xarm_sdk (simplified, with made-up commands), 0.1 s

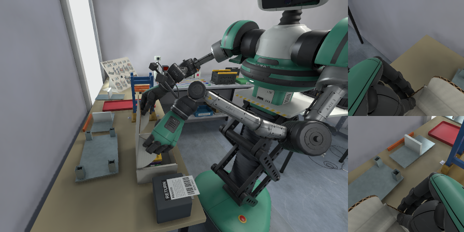R 551 -204 185, 52 30 -80, 24 -95 -20, 0, tips 15 38 124, 20 52 126, 4 54 125, -12 53 121, -27 50 110. L 608 13 185, 30 -52 -80, -69 -70 19, 0, tips 16 -38 124, 20 -52 125, 5 -52 124, -13 -49 122, -28 -49 109. Base. Camera 735 396 501, -44 -77 -47, -88 48 4
right.set_servo_cartesian([550.9, -204.5, 184.6, -166.2, -34.2, 6.2])
right.set_gripper_position(0)
right.move_thumb(14.8, 38.4, 124.3)
right.move_index(20.3, 52.2, 125.5)
right.move_middle(3.6, 53.7, 124.6)
right.move_ring(-12.1, 53.4, 121.2)
right.move_little(-27.3, 50.4, 109.6)
left.set_servo_cartesian([608.3, 13.3, 184.6, 166.6, -34.4, -37.1])
left.set_gripper_position(0)
left.move_thumb(15.6, -37.6, 124.3)
left.move_index(20.4, -52.1, 125.2)
left.move_middle(4.5, -51.7, 124.3)
left.move_ring(-12.6, -48.6, 121.9)
left.move_little(-27.6, -49.0, 109.3)
base.move(0.0, 0.0, 0.0)

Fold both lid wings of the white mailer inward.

right.set_servo_cartesian([545.7, -196.5, 180.0, -161.8, -37.5, -4.4])
right.move_thumb(16.0, 48.3, 120.7)
right.move_index(20.6, 46.9, 123.0)
right.move_middle(3.8, 51.7, 123.8)
right.move_ring(-12.1, 52.4, 121.2)
right.move_little(-27.2, 50.3, 109.6)
left.set_servo_cartesian([600.2, 8.9, 181.0, 162.6, -37.7, -26.2])
left.move_thumb(16.3, -49.2, 120.4)
left.move_index(20.1, -46.3, 123.0)
left.move_middle(4.6, -50.3, 123.7)
left.move_ring(-12.0, -45.9, 120.8)
left.move_little(-27.5, -49.7, 109.3)
base.move(-0.1, 0.1, 0.0)
